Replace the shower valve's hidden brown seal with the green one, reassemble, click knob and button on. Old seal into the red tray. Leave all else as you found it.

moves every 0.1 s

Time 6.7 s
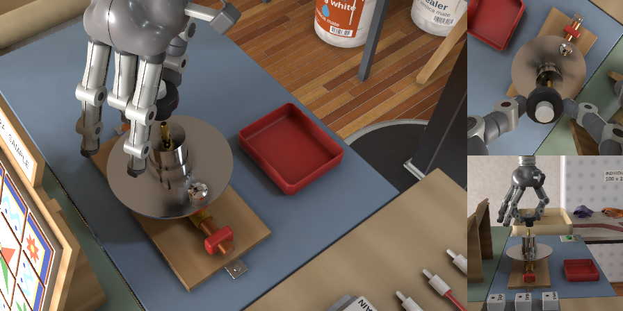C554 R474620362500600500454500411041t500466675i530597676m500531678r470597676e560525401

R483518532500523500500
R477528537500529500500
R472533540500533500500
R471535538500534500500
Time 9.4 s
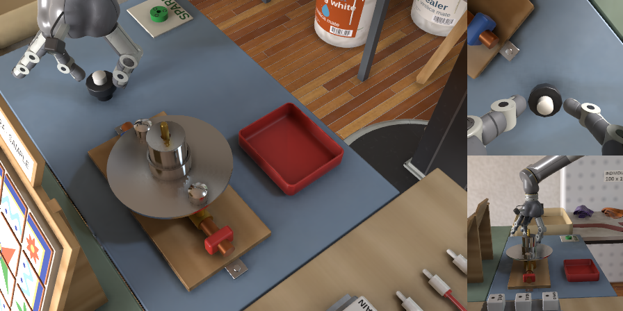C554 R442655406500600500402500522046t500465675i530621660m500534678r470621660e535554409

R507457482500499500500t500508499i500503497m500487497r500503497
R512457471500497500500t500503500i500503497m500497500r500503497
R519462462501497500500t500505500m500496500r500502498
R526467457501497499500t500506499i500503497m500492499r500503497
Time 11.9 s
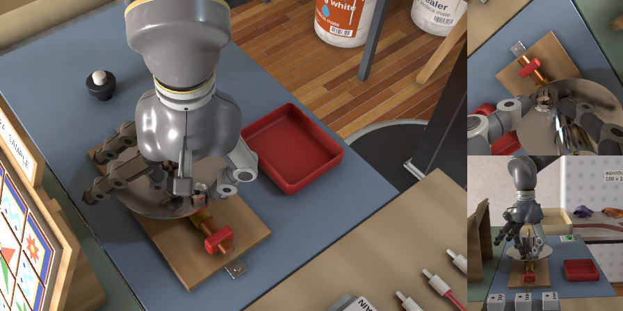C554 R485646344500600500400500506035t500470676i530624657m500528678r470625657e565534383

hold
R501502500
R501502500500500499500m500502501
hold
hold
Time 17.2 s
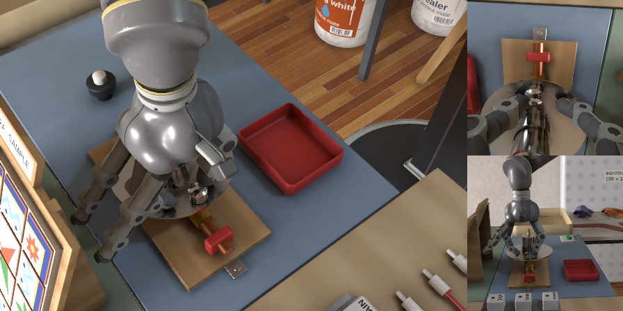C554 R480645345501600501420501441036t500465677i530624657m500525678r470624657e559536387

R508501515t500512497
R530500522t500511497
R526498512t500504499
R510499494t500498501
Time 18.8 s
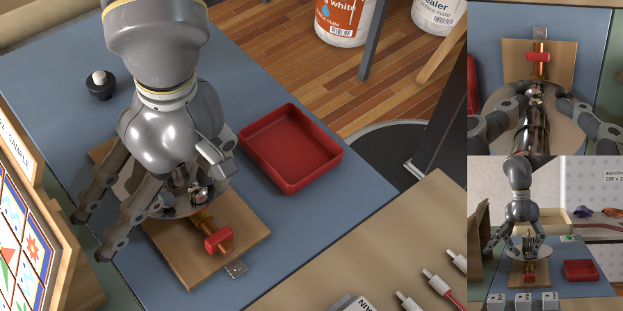C554 R480645345500600500420501441036t500466677i530624657m500525678r470624657e559536387

R497501507t500512498m500501500
R511500508t500512498
R512499506t500508498
R505499503t500501500
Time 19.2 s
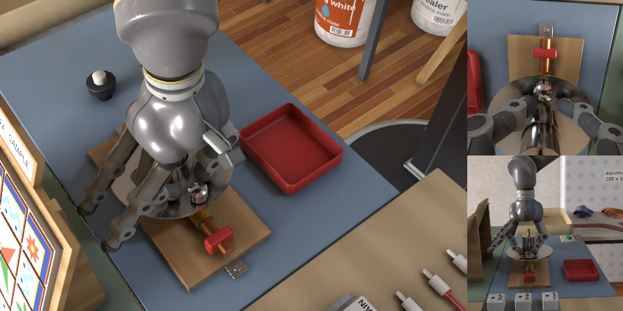C554 R482645347500600500420500440024t500478675i530624657m500525678r470624657e560533389

Rt500496501i500500499
Rt500495501
R502500501i500501498
R510500508i500503497
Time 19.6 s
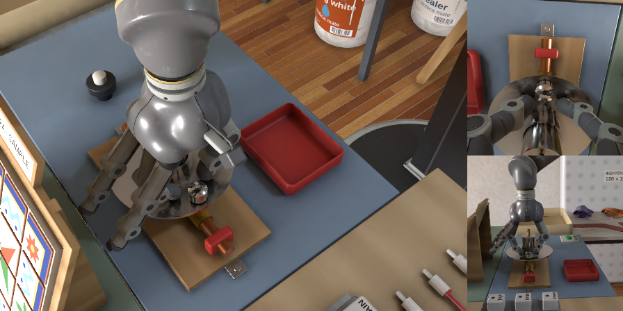C554 R483646348500600500420500440029t500473676i530620661m500526678r470624657e560532389

R519500513i500503497
R515498504t500499500
R506499491i500503497
R506501484i500503497m500494499
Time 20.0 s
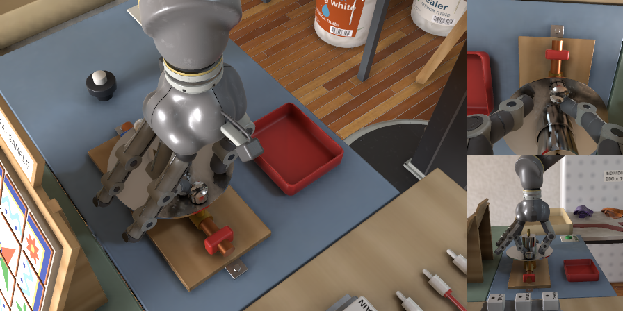C554 R486645349500600500419500441035t500473676i530618663m500531679r470624657e563529391

R511500484i500506494m500493498
R516500488m500491498
R514501491m500486497
R493501483m500484496
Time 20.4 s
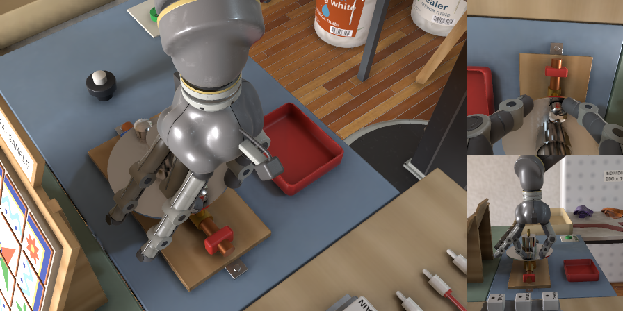C554 R491645343500600500420500440034t500472676i530619662m500530679r470624657e566528389

R472500477m500485496
R475501488m500496499
R490501506m500503501
R492499515m500505502
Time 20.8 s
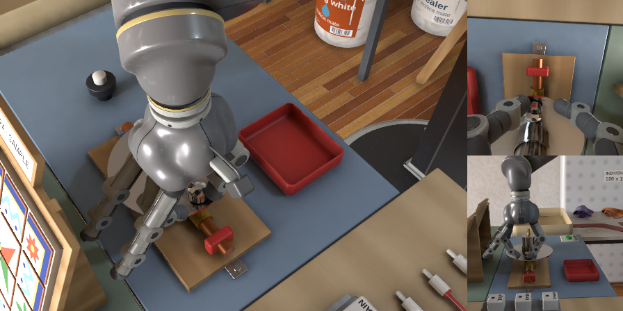C554 R484645340501600500420501441031t500468677i530619662m500522677r470624657e560535386

R487500517t500506499
R483501512m500503501
R487501508t500510498
R510501513t500511498m500501500
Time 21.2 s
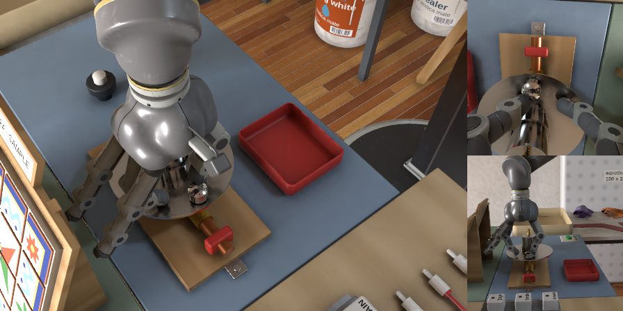C554 R479646346500600500420501440031t500471676i530619662m500525678r470624657e558536388

R531500521t500509498
R526498512t500503499i500503497
R510499495t500498500
R505502485t500496501i500503497
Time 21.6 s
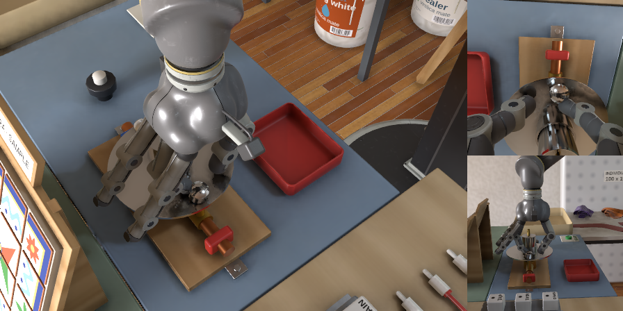C554 R487645349499600500419499441030t500475675i530617663m500529679r470624657e563528391

R511501484i500503497m500497499
R516501488m500494499
R513501491i500505496m500490498
R491501484m500488498
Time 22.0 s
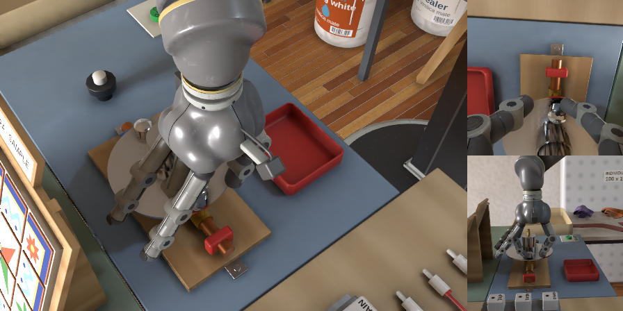C554 R491645343500600500420500440031t500473676i530617664m500527678r470624657e566528389

R471501477m500490498
R475502488i500505496m500498500
R490501506i500504496m500502501
R492499516t500504499m500503501
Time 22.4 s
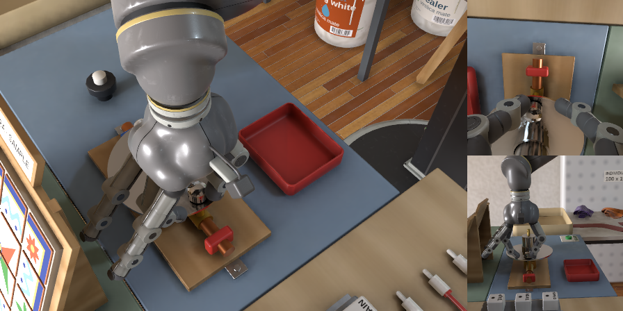C554 R484645340501600500420501441032t500468677i530621660m500523678r470624657e560535386

R487501516t500505499i500504496m500503500
R483501512t500507498
R485501507t500510498
R499501506t500512497
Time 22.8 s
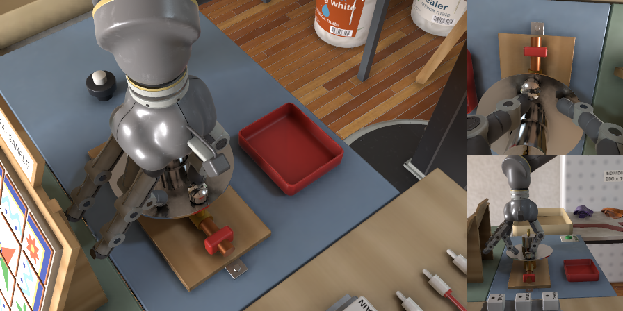C554 R478645345500600500420501440032t500470676i530621660m500526678r470624657e557536388

R513500508t500510498
R518499501
R514500492t500501500i500503497m500496500e511495494
R507502492t500497501m500495500
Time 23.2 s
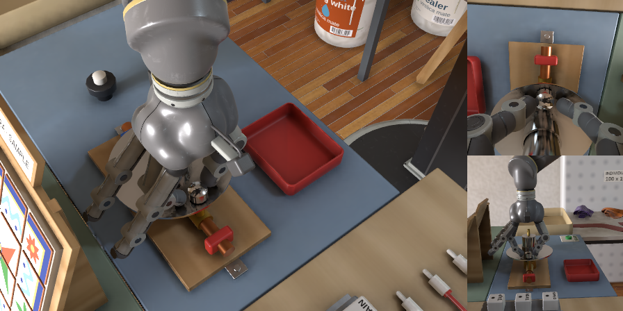C554 R485646345500600500420500440025t500475675i530621660m500524678r470624657e561532388

R503501496t500496501
Ri500504496m500495500
Rt500499500m500499500
R500499500t500505499i500503497m500494498r500498501
R500498500t500509497i500499500m500488495r500493506
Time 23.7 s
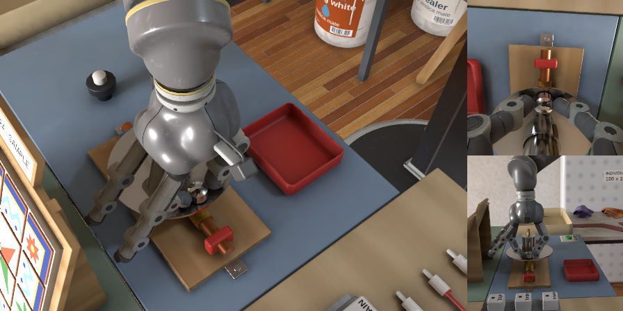C554 R485646344500600500420500440023t500474676i530620661m500520678r470624658e562532388

R500497501t500512496i500496503m500483493r500493506
R500496500i500494504r500492506
Ri500496503r500492506
Ri500498502m500484494r500492506
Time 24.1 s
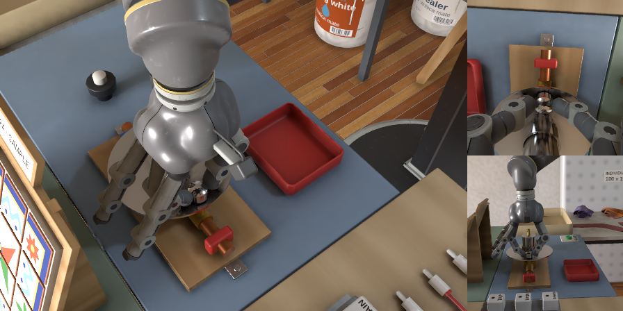C554 R485645344500600500420500440019t500476675i530609670m500519677r470614665e562532388

Rt500510497r500492505
Ri500500499r500492505
R500499501i500499500r500492505
R500494501i500496502r500492505
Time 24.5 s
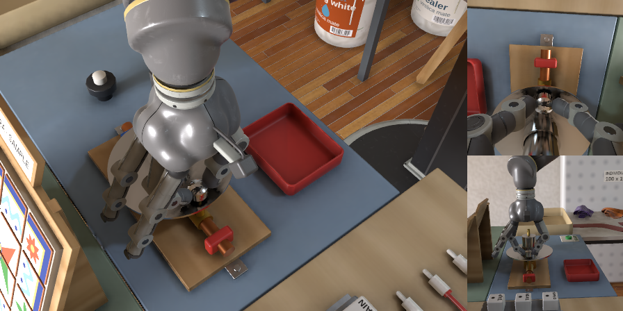C554 R485644344500600500420500440019t500476675i530608670m500519677r470605671e562532388

R501487501i500493504r500493504
R505478507500504500500
R510470515500510500500i500494503
R513468527500519500500
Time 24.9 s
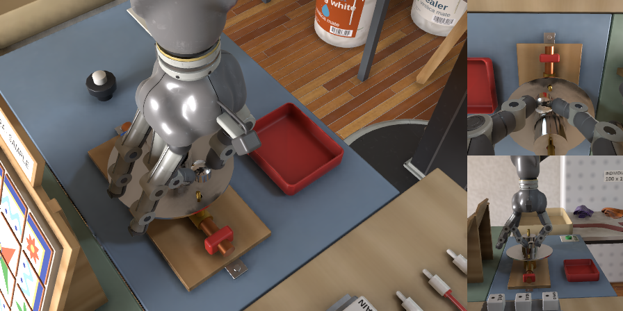C554 R487635347500600500416500446019t500476675i530601674m500519677r470598675e567526391

R512472537500527500500i500496502r500499500
R505484541500531499500i500496502
R497497542500532499500
R493514542500532499500r500497501
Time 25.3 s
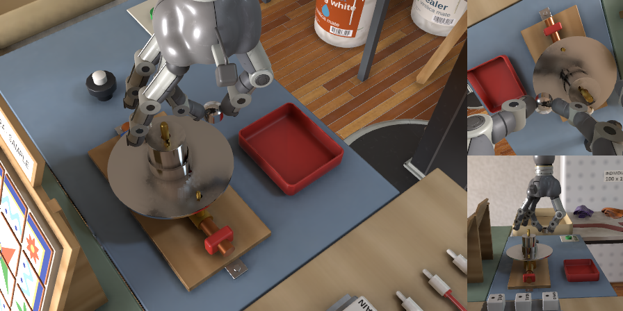C554 R489628365500600499401500489019t500476675i530597676m500518677r470597675e574518398

R494527544501533499500
R496538542501533500500
R496545537500532500500
R493549531500531500500
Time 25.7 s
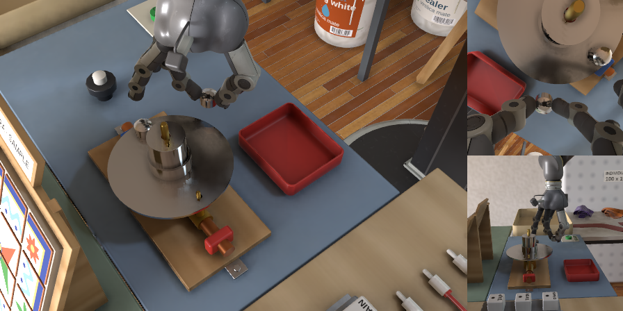C554 R487643383501600500408501539019t500476675i530596676m500518677r470595676e569521398

R489550525501529500500
R490544515500519501500
R493534506500508501500
R498521502
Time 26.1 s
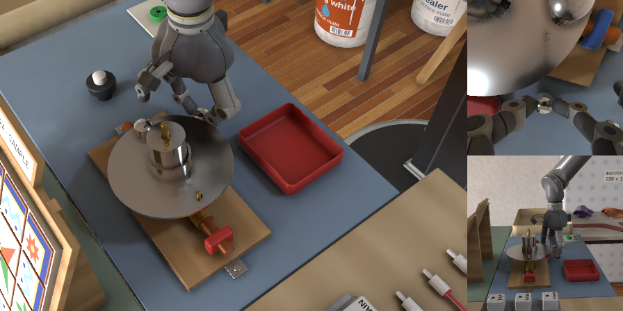C554 R483663390501600500424501565019t500476675i530596676m500519677r470595676e559531394

R500512500
hold
hold
hold
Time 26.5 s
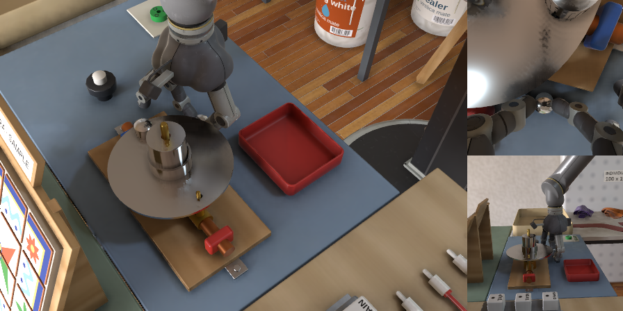C554 R483666391500600500424500564019t500476675i530596676m500519677r470595676e558532393

Rt500508498i500499500m500488496
Rt500503499m500496499
Rt500499500i500501500m500501500
R500499500t500498500i500501500m500502500
R500496500t500496500m500503500
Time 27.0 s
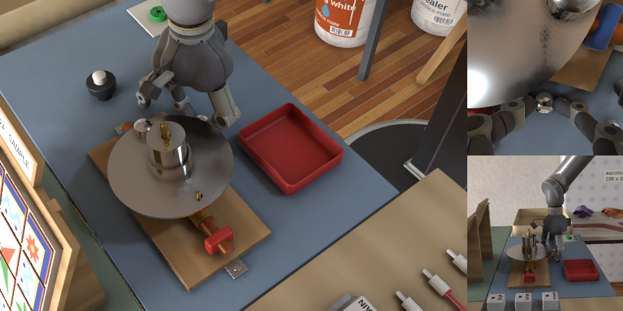C554 R483666390500600500423500564023t500475675i530596676m500521678r470595676e558532393

R500491500t500500499m500499500
R498479500500499500500t500496500i500502499m500504500r500502499
R496466499500496500500t500497500i500515492m500506500r500515492
R492459496500490500500i500521487r500520489
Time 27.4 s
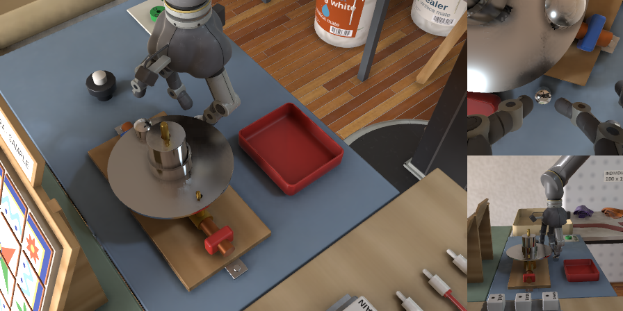C554 R482657390500600500422500562029t500472675i530601674m500524678r470598674e561528395

R487459491500484500500t500498501i500519487m500504500r500520488
R480467482500480500500i500513490r500515489
R476477474500477499500i500509492r500510492
R473486469500474499500i500506495r500507494
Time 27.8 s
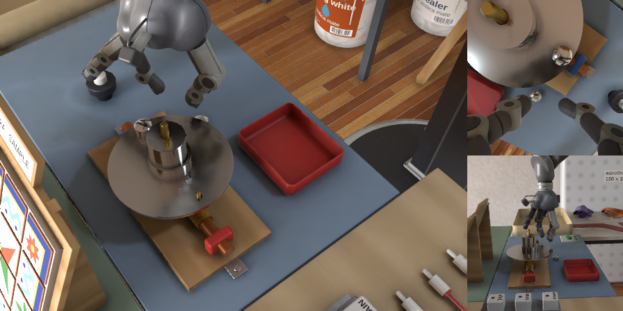C554 R474642383500600500407500536035t500470676i530621660m500528678r470620661e561527397

R472492469500475500500
R479498476500481500500i500502498
R488505485500488500500t500505500m500496500r500501499
R495514493500494501500t500511500m500489500
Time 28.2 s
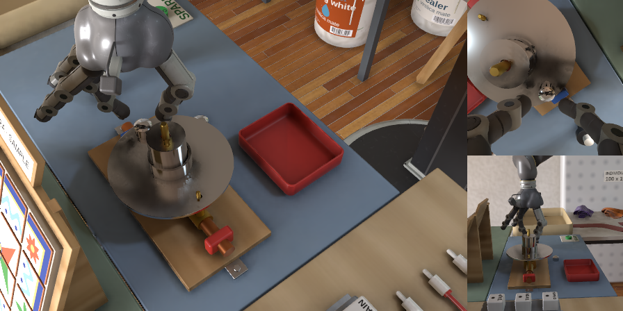C554 R465640372501600501400501507034t500470676i530624657m500527678r470624657e554535395

R499519498t500504499i500499501m500495499r500499501
R500513500t500503500i500501500m500498500r500501500
R500504500t500501500m500499500
Rt500508498i500497503m500490497r500498501
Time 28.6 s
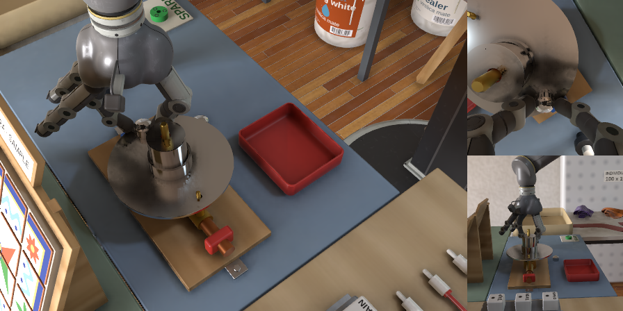C554 R465646371500600500400500505023t500475676i530625657m500522678r470625657e552537394

Rt500513496i500494505m500482494r500494505
Rt500515494i500491507m500478491r500492507
Ri500492507r500493506
Rt500515495i500492506r500494504
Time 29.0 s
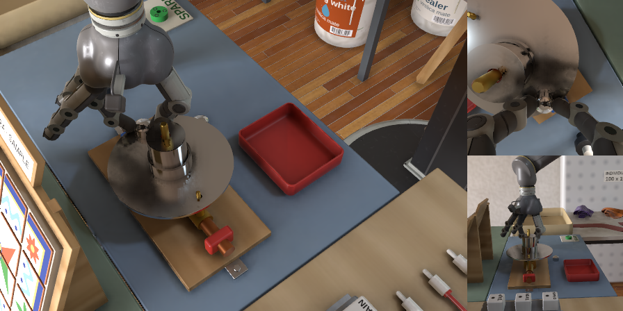C554 R465646371500600500400500506019t500477675i530616664m500520677r470615665e552537394

Rt500514495i500492505r500495504
R499500501500497500500i500492505r500497502
R499500500500481500500i500492505
R499500500500464500500i500492505
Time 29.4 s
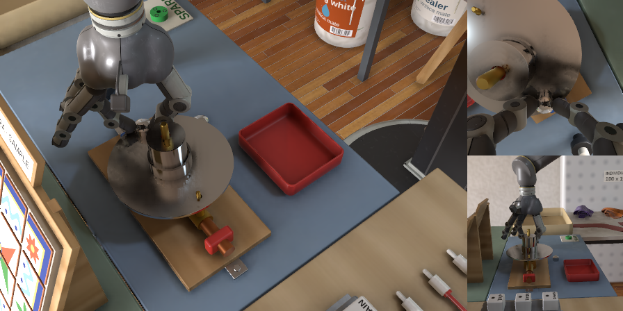C554 R465646371500600500400500493019t500477675i530606671m500519677r470608670e552537395

R500500500499456500500i500493504m500480492r500498501
R500500500500458500500
R499500500500474500500i500497501r500497502
Rt500511496m500484494
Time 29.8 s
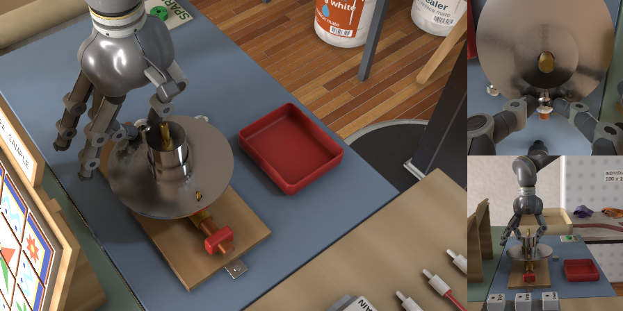C554 R465646371500600500419500441019t500477675i530599675m500519677r470606671e550536400

R499499500500499500500t500504499i500501500m500495499r500499500
R499499501t500499500i500502499m500501500r500501499
R495500508t500498500m500502500
R493501515t500497500m500503500
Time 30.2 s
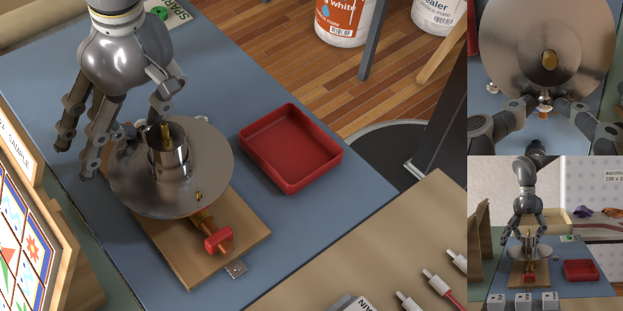C554 R464646372500600500420500440022t500475676i530600674m500521678r470606671e550536401

R503501518
R515500514i500511493m500503500r500509494
R513499501i500516490r500513491
R506500489t500499500
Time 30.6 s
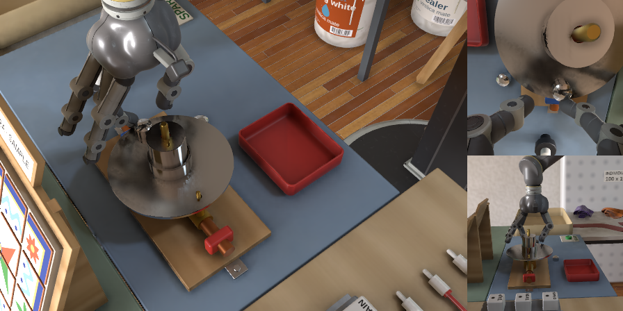C554 R466646378499600500420499441033t500473676i530609669m500529679r470614666e552532403

R507501483i500508495r500505496
R512500483m500495499
R517500486m500491498
R514501490m500486497
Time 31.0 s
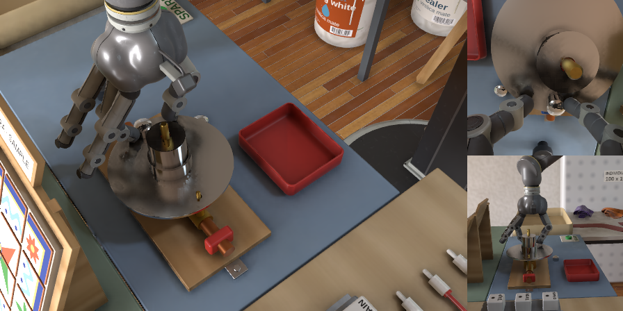C554 R470646372499600500420499440039t500473676i530617664m500535680r470618663e554532401

R492501484m500484497
R472500477m500485497
R475501488i500502498m500496499r500502499
R490501506i500504496m500503501r500504497
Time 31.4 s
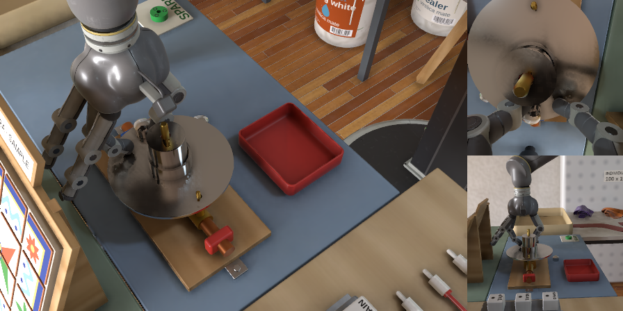C554 R464646365501600500420501441027t500469677i530617664m500519677r470619662e549539398

R492499516m500506501
R488500517t500505499
R483501513t500508498
R486501510t500511497
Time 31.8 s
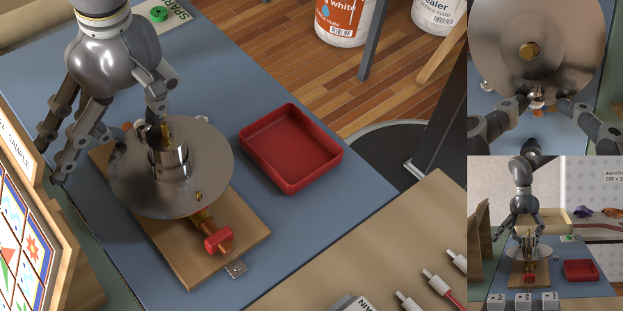C554 R460646371500600500419501441036t500465677i530621660m500525678r470621660e547540400

R508501515t500513497
R530500521t500511497e521471508
R526498511t500505499
R511499493t500498501i500501500r500501499
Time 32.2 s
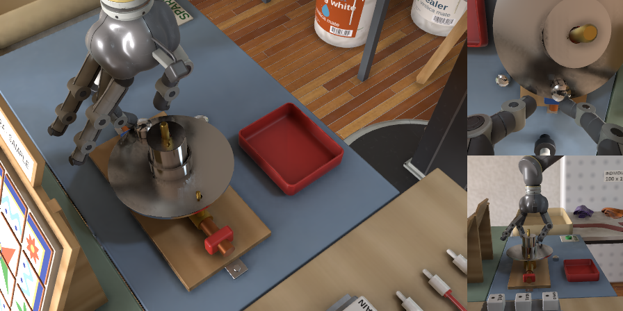C554 R467645378499600500419499441030t500477674i530621660m500531679r470622660e552533403

R506501484t500496502m500494499
R511500483m500493499
R517500487m500490498r500502498
R514501490t500498500m500486497
